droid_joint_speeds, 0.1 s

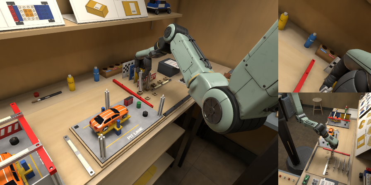R joints 78 10 97 19 -71 -29, 270 -528 924, 3 -4 -100, 64 -76 5, 0, tips 19 44 148, 22 71 150, 8 53 82, -13 49 73. Torso joints 763. Base. Camera 326 148 1292, -6 -82 -57, -100 2 8

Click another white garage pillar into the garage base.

[-0.01, -0.01, 0.02, 0.00, -0.01, 0.01, 1.00, 0.000, 0.000, 0.000, 0.000, 0.000, 0.000, 0.000, 0.000, 0.000, 0.000, 0.000, 0.000, 0.000, 0.000, 0.000, 0.00]
